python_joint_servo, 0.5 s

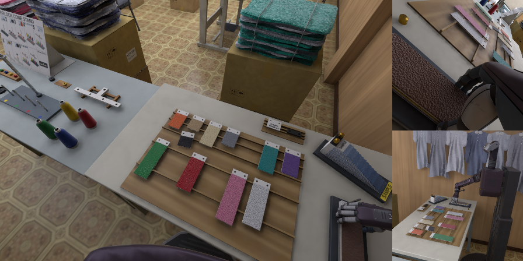R joints 12 70 -37 65 119 -71 -111, 331 -431 811, -2 0 -100, 15 99 0, 54, tips 13 5 104, 18 72 105, 4 72 105, -12 71 102, -23 68 92. Torso joints 726. Base. Head 15 54. Camera 120 15 1437, 56 16 -81, 26 -96 0
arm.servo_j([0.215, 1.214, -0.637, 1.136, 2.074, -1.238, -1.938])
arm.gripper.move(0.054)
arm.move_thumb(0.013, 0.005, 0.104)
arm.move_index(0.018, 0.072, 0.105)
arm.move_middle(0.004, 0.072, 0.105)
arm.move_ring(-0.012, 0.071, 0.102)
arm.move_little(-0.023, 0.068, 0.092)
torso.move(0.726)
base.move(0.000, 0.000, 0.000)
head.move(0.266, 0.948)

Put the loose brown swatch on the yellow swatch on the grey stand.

arm.servo_j([0.210, 1.223, -0.635, 1.149, 2.077, -1.235, -1.932])
arm.gripper.move(0.058)
arm.move_thumb(0.013, 0.002, 0.104)
arm.move_index(0.018, 0.075, 0.105)
arm.move_middle(0.004, 0.075, 0.105)
arm.move_ring(-0.012, 0.075, 0.102)
arm.move_little(-0.023, 0.072, 0.092)
